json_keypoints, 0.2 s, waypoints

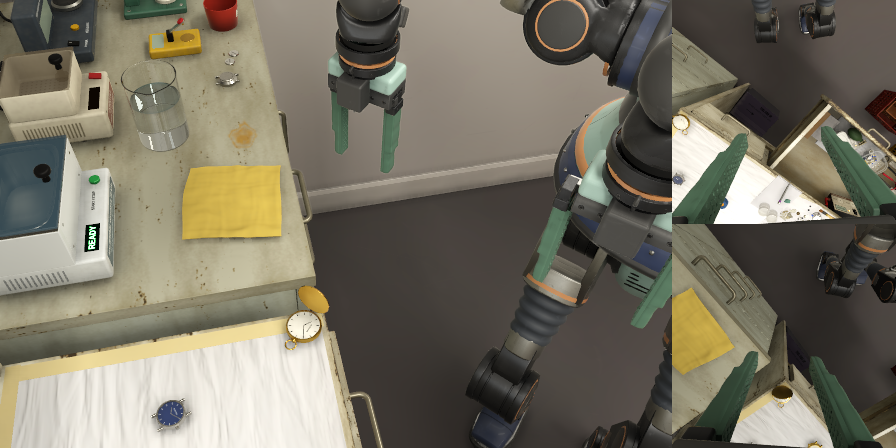R 283 -386 181, 0 0 -100, -3 100 0, 56. L 404 -74 268, 0 0 -100, 0 100 0, 80. Camera 807 -77 751, -54 -36 -76, -55 83 -1
{"right": {"points": [282.9, -385.7, 300.9, 284.1, -423.5, 180.9, 282.0, -347.8, 180.9]}, "left": {"points": [403.9, -73.5, 388.0, 403.8, -23.5, 267.9, 403.9, -123.5, 268.0]}}

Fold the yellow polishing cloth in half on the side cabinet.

{"right": {"points": [284.2, -411.3, 288.9, 287.4, -434.9, 168.9, 281.2, -387.5, 168.9]}, "left": {"points": [404.1, -73.6, 388.0, 404.0, -23.6, 267.9, 404.1, -123.6, 268.0]}}
